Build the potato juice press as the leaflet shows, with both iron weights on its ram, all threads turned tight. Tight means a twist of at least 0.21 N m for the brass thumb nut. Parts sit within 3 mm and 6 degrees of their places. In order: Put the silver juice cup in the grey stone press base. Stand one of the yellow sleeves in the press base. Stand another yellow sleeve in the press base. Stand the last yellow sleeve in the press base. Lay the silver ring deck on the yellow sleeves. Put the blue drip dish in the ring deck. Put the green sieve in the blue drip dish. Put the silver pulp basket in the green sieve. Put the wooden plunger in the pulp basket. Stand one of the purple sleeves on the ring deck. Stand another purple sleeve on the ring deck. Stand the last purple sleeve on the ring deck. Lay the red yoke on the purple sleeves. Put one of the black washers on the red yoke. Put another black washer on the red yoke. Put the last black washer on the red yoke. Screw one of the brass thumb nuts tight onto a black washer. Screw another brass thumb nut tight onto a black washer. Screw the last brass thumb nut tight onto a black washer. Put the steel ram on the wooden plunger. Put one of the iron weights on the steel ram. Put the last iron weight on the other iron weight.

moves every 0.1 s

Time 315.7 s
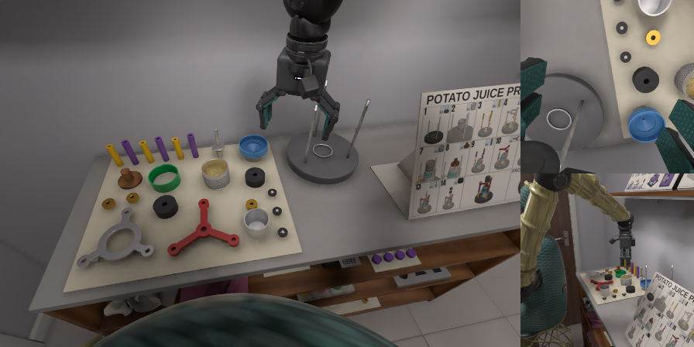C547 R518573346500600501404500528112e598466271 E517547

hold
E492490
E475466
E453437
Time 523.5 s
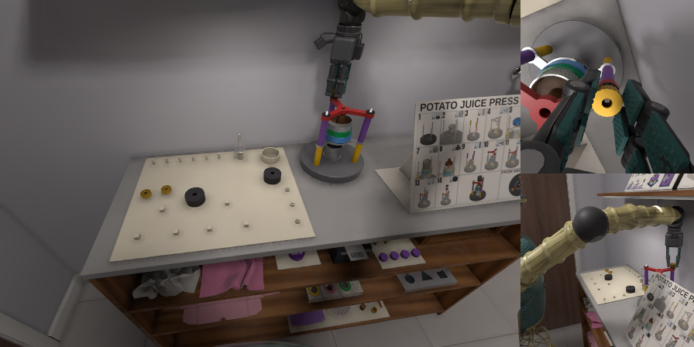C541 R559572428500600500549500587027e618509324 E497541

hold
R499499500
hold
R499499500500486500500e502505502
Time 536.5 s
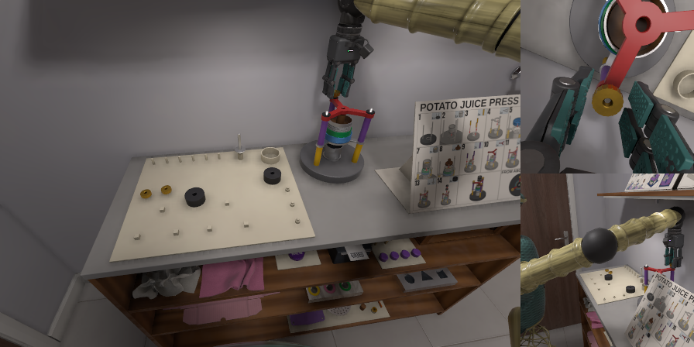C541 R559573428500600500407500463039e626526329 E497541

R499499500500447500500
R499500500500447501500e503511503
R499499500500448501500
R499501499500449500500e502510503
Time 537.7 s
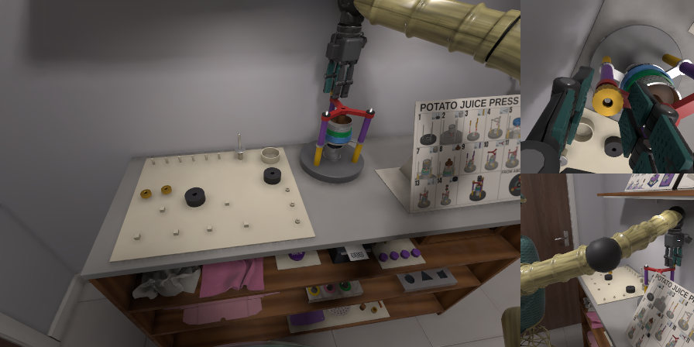C541 R559573428500600500532500405033e627533331 E497541

hold
hold
R499500500500501500500
R499500500500514500500
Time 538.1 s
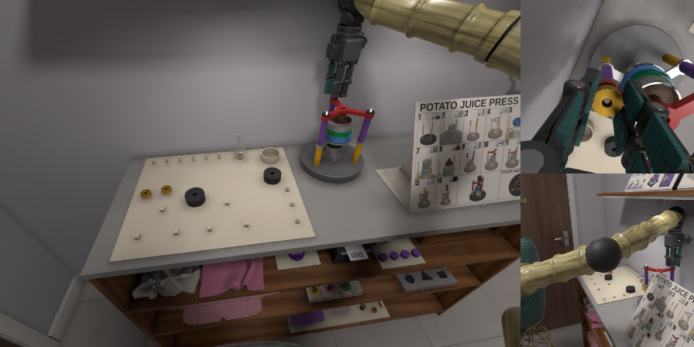C541 R559573428500600500530500404026e627533331 E497541

R499500500500534500500e500497499
R499500500500548499500
R499500500500551499500e498493498
R499500500500552499500
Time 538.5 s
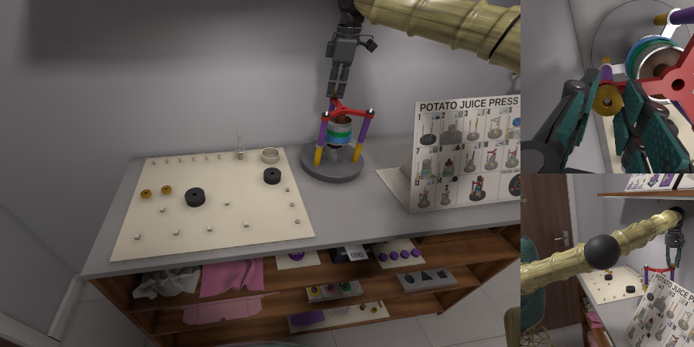C541 R559573428500600500461500408026e627530330 E497541

R499500501500552500500e498492498
R499500501500551500500
R499500501500552499500e497492498
R499500501500552499500
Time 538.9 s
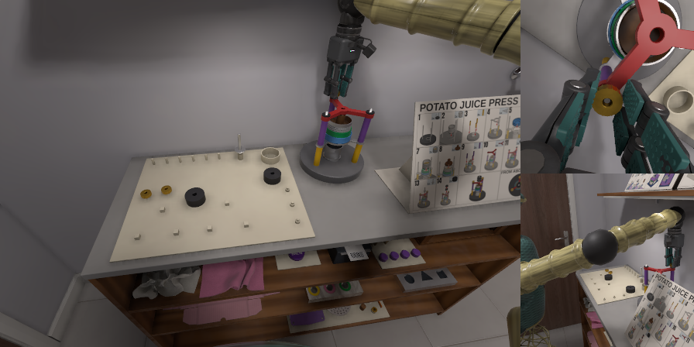C541 R559573428500600500408500461026e626527329 E497541

R499500500500552500500e497491497
R500500500500539500500
R500500500500518500500
hold
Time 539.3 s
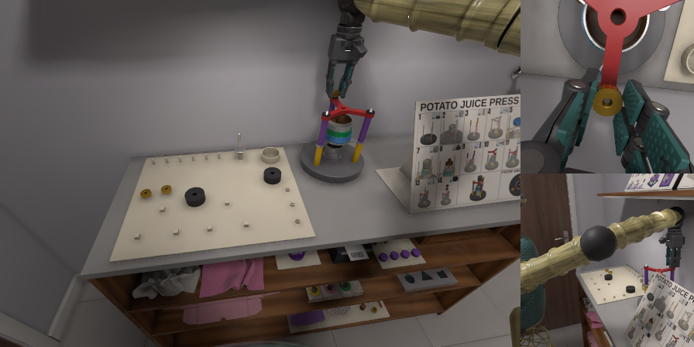C541 R559573428500600500400500503026e625523328 E497541

R499499501500502500500
hold
R499499500500501500514
hold
hold
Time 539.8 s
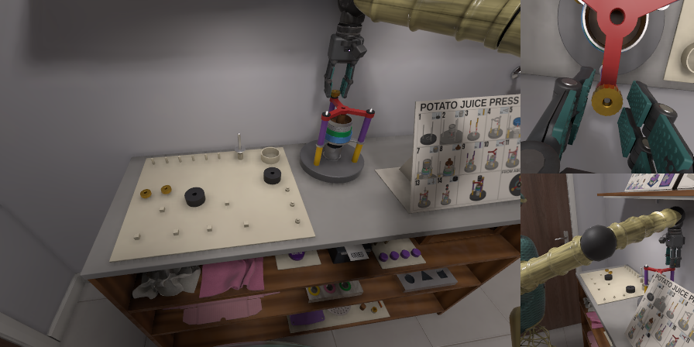C541 R559573428500600500400500504040e625523328 E497541

R500500500500501500500
hold
hold
R499498500
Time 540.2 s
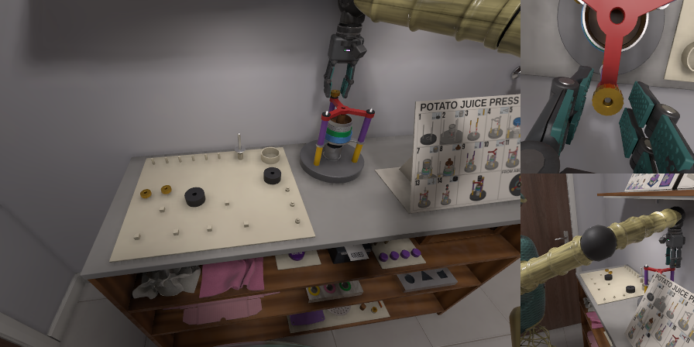C541 R559573428500600500400500505040e625523328 E497541

R497489499
R494481497500498500500
R484482492500495500500e495494501
R475488489500493500500e493496503
